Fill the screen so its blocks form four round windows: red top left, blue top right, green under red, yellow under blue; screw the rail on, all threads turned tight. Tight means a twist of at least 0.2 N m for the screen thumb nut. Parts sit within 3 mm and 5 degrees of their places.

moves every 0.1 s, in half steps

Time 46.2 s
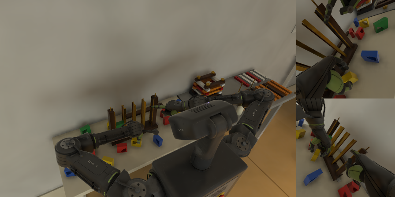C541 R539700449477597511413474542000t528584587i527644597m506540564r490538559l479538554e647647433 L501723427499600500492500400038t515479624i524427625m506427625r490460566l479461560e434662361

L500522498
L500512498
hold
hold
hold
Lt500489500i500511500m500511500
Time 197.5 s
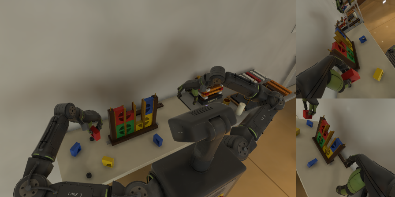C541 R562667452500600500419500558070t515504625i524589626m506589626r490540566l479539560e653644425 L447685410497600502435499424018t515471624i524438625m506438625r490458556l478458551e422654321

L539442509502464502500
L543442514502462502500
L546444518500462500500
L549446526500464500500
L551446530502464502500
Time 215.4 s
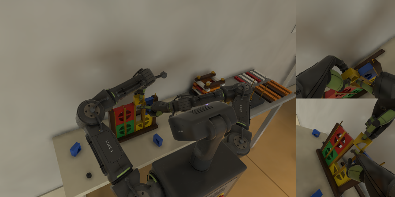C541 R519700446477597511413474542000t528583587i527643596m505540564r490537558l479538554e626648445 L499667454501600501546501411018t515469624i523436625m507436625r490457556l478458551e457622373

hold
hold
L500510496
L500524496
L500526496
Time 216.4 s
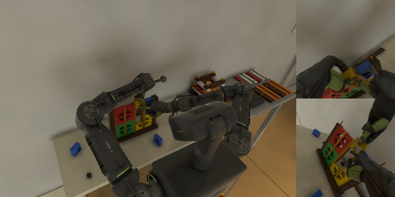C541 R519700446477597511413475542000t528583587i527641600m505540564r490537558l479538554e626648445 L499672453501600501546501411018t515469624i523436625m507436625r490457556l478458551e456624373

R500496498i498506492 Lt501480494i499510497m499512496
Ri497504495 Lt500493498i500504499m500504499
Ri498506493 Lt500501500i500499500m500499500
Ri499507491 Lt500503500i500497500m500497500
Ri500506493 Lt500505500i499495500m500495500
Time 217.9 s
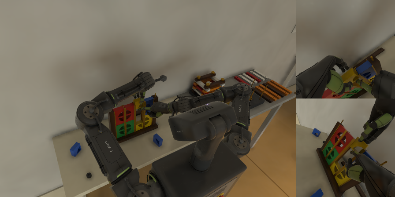C541 R519703446477597511413474542000t528583587i524640601m505540564r490537558l479538554e626649445 L499670453501600501545501410038t515480624i524427625m506427626r490459565l478460559e456624373

R500558496i502504495e493530507 L509466483502514500500r500501501e495484484
R500570496i504504495e489540507 L517476470502524500500
R500574496i503503497e491546507 L522490458500530500500
R500570498e493548507 L526504453500534500500
R500560498i501500500e492540503 L528516451500536500500e485506489
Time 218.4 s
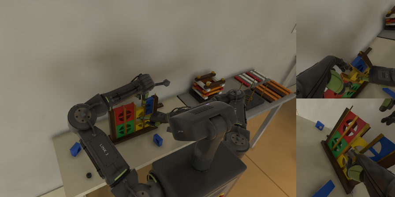C541 R519722446477597511413474542000t528583587i528644596m505540564r490537558l479538554e624660447 L504668444501600501520501402038t515480624i524427625m506427626r490460566l478460559e452622368

R500550498i499499501 L528522451500536500500e470518481
R505534493i499499501 L524526454502536500500
R513518489i498500501 L520532458502534500500
R518506482 L519534462500534500500
R524498478 L517536466500536500500
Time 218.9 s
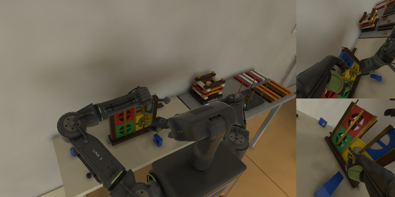C541 R522729443477597511413474542000t528583587i526643598m505540564r490537558l479538554e625666446 L511676433500600502486502401038t515480624i524427625m506427626r490460566l478460559e444629363

R526490476i500502497 L517540470500536500500
R526482478498498498500i501503496 L518544476500534500500
R534460493495494492500i501503496 L517546484500534500500
R543438510493490489500i501503496 L519548490500536500500e493536509
R546420524493492489500 L524550498498536500500e499534516
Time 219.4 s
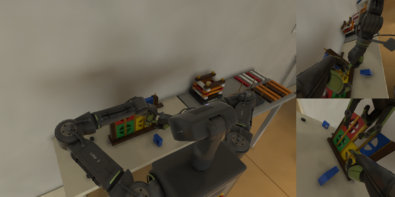C541 R532719442482598507410481539000t528583587i527646595m505540564r490537558l479538554e635658442 L516690429501600502454502411038t515480624i524427625m506427626r490460566l478460559e440639364

R549412532495496490500 L527552506498534500500e504540524
R549408528495504490500 L531558511500534500500e513540531
R550406518495512490500 L532564517500534500500
R551404507497516490500 L530572519500532500500
R552404501497516490500e535476465 L526578518500528500500
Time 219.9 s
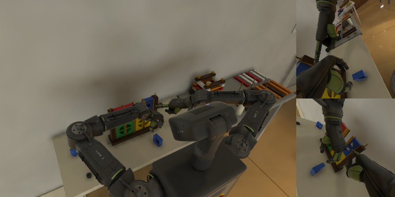C541 R547694448490599504412489546000t528583587i527646595m505540564r490537558l479538554e648648431 L524708433500600500428500430038t515480624i524427625m506427626r490460566l478460559e443651372

R554406499497516490500e531480467 L515562511500520500500
R556408499497516490500 L506540503500510500500
R555410503495514490500 L502522498502504500500
R549416508495512490500 L500508498502502500500
R530440517495508492500 L498500498
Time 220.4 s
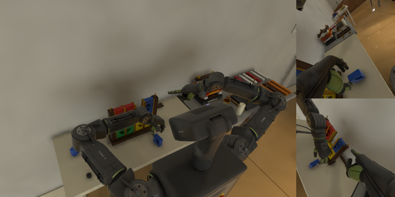C541 R561670449498600502418497557000t528583587i527646595m505540564r490537558l479538554e655644424 L526716435500600500423500436038t515480624i524427625m506427626r490460566l478460559e446658375

R510464523495506494500
R499482514
R498494502
R500498498
hold
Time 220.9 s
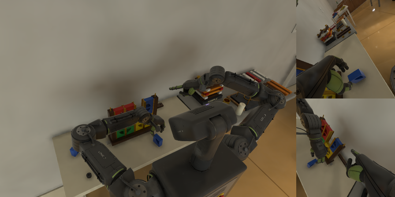C541 R562667452499600500419500559000t528583587i527646595m505540564r490537558l479538554e653642425 L526716435500600500423500436038t515480624i524427625m506427626r490460566l478460559e445658375

L500500498
L498512500
L498524502
L498530500
L500530498
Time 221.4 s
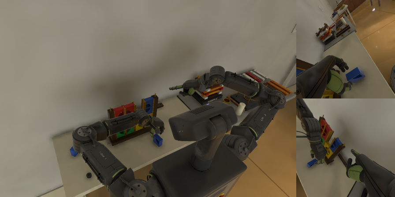C541 R562667452500600500419500559000t528583587i527646595m505540564r490537558l479538554e653642425 L526722435500600500423500436038t515480624i524427625m506427626r490460566l478460559e446661376

L500526498500500502500
L500522498
L500512498
hold
hold
Lt500494500i500506500m500507500
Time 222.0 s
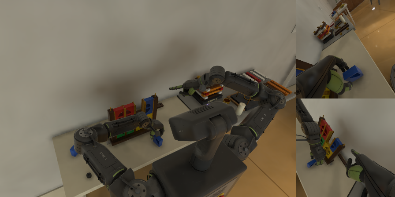C541 R562667452500600500419500559000t528583587i527646595m505540564r490537558l479538554e653642425 L526726435499600500423500436038t515480624i524427625m506427626r490460566l478460559e446664376

Lt500488500i500512500m500513500
Lt500488500i500513500
Lt500494500i500506499m500506499
Lt501496499i499503499m500503498
Lt502484495i498507497m500508496r500499498l501500499
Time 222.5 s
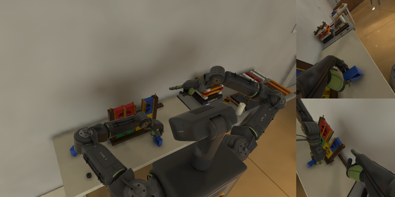C541 R562667452499600500419500559000t528583587i527646595m505540564r490537558l479538554e653642425 L526726435499600500423500436021t515473625i524437625m506437626r490460566l478460559e446664376

Lt503474490i498511496m500512494r500500497l501500497
Lt503472489i498513495m499513494r500500497
R500500496 L500496498t503472489i498515495m499515494r500500497
R499512488502496502500 L500482498r500500497l500500498
R496530482502490504500 L500464498r500500497l500500498
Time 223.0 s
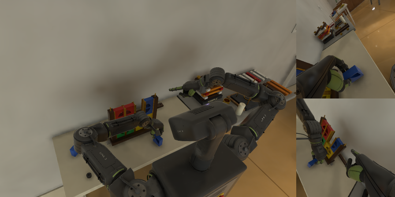C541 R562670451499600501418498557000t528583587i527646595m505540564r490537558l479538554e654643425 L526724435499600500423500436018t515470624i524437625m507437626r490460561l479460555e446663376

R494554480503482506500 L500448498500498498500r500500497l500499498e498468498
R492572483503474508500 L498436498500492498500e498456496
R491576495501470508500 L492418497498484500500t502474490i497514495r500499497l500499498
R491568509501468506500 L488406497498476498500
R490558519498468504500e496506504 L482410498500468498500
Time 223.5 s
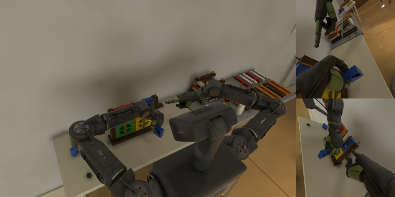C541 R559689450492600500406493533000t528583587i527646595m505540564r490537558l479538554e658653422 L524704435501600499433500426018t515470624i524437625m507437626r490459558l478459552e445651374

R488552527496468504500 L478422498498466498500t503475491i498513496m499514494r499499499l500499498
R485548531498466504500 L476430500498466498500
R483550534498466502500 L476438502498464496500
R475544530498470502500 L474442502500464496500t502475491m499513494r500499499
R464538519498478504500 L474444502500466498500
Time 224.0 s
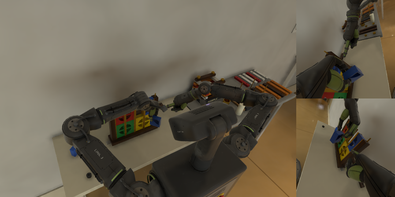C541 R554703459490599493401491504000t528583587i527646595m505540564r490537558l479538554e651651430 L517686436504600499462500407018t515470624i524437626m506437626r490458556l478458551e443639369

R451524494501494508500 L472444505498466498500e505458486
R443512469503510510500 L471444509498466498500t502476491r500499499e507458487
R446498453505520510500 L471446509500466498500e507466489
R449490446507526509500 L473448510500468496500e509470491
R453486446507528507500 L471450513500470496500
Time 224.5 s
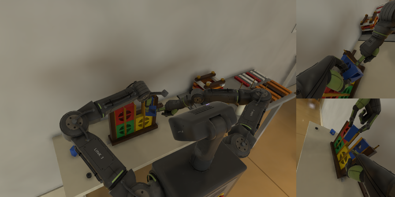C541 R539705450482598499403483517000t528583587i527646595m505540564r490537558l479538554e645648434 L510672440507600499493500400018t515471624i523437626m506438625r490457556l478458551e445629365

R457484448505528508500e481496514 L471452515500470498500
R458484454505530508500e472512521 L467454517500468498500
R458484460507530507500e460510528 L466452519502466498500
R459484474507526507500 L464452521502466498500
R467486491505518506500 L462454522502466498500
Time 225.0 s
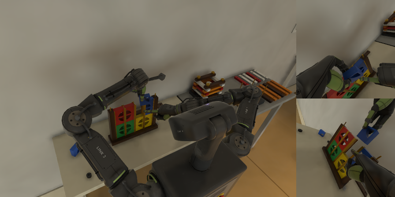C541 R528701441477597510412475540000t528583587i527646595m505540564r490537558l479538554e636648440 L501659446510599503525500403018t515471624i523437625m506438625r490457556l478458551e449622364

R478492500502510504500 L464470521500466498500
L468486521502468498500
L477502514502474498500
L486518505500482500500
L494522501500490500500
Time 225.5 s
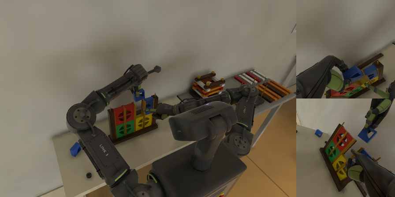C541 R526700441476597511413474542000t528583587i527646595m505540564r490537558l479538554e633648442 L494659450510599505547500412018t515471624i523437625m506438625r490457556l478458551e452620366

L498512498502496500500
L498504498
hold
hold
hold
R490498503 L500508500502502498500
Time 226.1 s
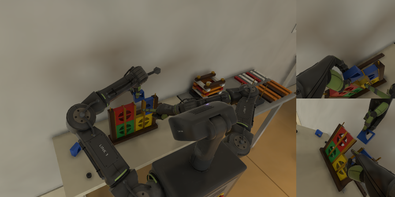C541 R526700441476597511413474542000t528583587i527646595m505540564r490537558l479538554e633648442 L494660451510599506548500412018t515471624i523437625m506438625r490457556l478458551e451621366

R481498508 L498520504502504498500
R475498512 L496520502
R475496514 L498512498
R479496514 L497504494
R485498509 L495502494
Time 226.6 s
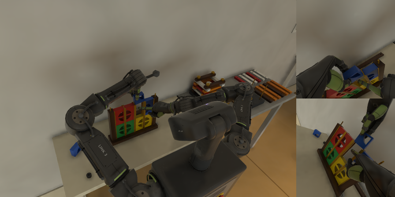C541 R520700445477597511413474542000t528583587i527646595m505540564r490537558l479538554e627647444 L494665451511599507547500412018t515471624i523437625m506438625r490457556l478458551e450623366

R490498505 L500504496498500504500e508494503
L504506500495500510500e521488512
L508504503493500515500
L510502503493500513500
L506502499495500509500
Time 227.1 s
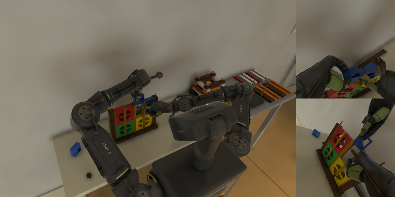C541 R519700446476597511413474542000t528583587i527646595m505540564r490537558l479538554e626647445 L495667452503600502547501412018t515471624i523437625m506438625r490457556l478458551e455621369

hold
hold
L498498498
L500498498
hold
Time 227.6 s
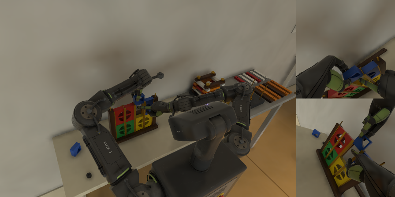C541 R519700446476597511413474542000t528583587i527646595m505540564r490537558l479538554e626647445 L495667452501600501547500412018t515471624i523437625m506438625r490457556l478458551e455621370

Lt501475491i499512496
hold
L500504496
L500516498
L500524498
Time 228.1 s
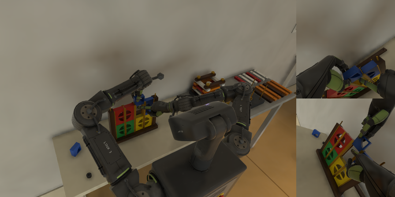C541 R519700446476597511413474542000t528583587i527646595m505540564r490537558l479538554e626647445 L495669452501600501547500412018t514471624i525437625m506437626r490457556l478458551e455622370

L500522496
L500514496
Ri500503496
hold
Ri499503496
Ri499503496
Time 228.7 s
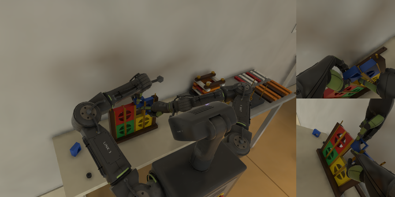C541 R519701446477597511413474542000t528583587i527644596m505540564r490537558l479538554e626647445 L495672452501600501547501412018t514471624i525437625m506437626r490457556l478458551e454623371

Ri498503495 Lt501488497i499506499m499507498
Ri498503495 Lt499500500i500501500m500501500
Ri498503495 Lt500502500i500498500m500498500
Lt500504500i500496500m500496500
Ri500504495 Lt501509499i500490499m500490499r500501502l500501501
